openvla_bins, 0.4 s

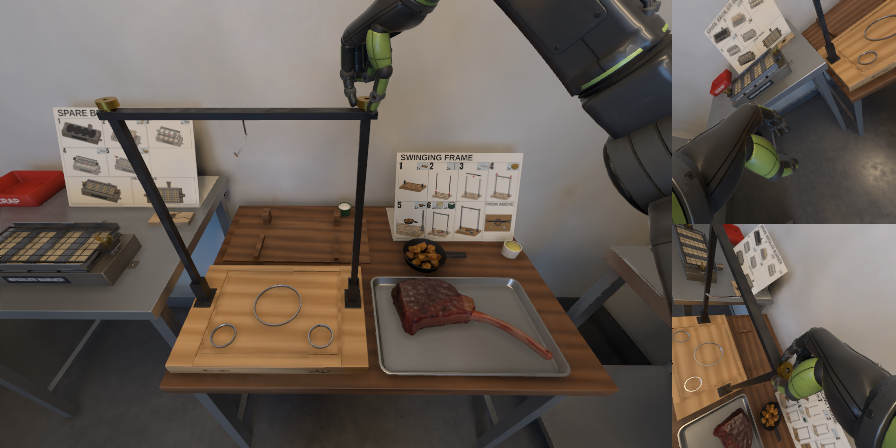R 42 -187 430, 1 75 66, -64 -51 58, 13, tips 16 29 124, 15 69 126, 7 44 70, -10 41 62, -22 41 56. L -577 264 323, 1 77 64, 9 64 -77, 42, tips 15 -18 124, 24 -75 125, 7 -76 125, -10 -40 66, -22 -39 60. Base. Head 0 41. Camera 1436, 0 -76 -65

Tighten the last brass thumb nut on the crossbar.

128 128 128 128 128 128 20 115 134 128 141 122 128 128 128 128 128 128 128 128 128 128 128 128 128 128 128 128 113 128 128 128 128 128 128 128 128 128 128 128 128 128 128 128 128 128 128 128 128
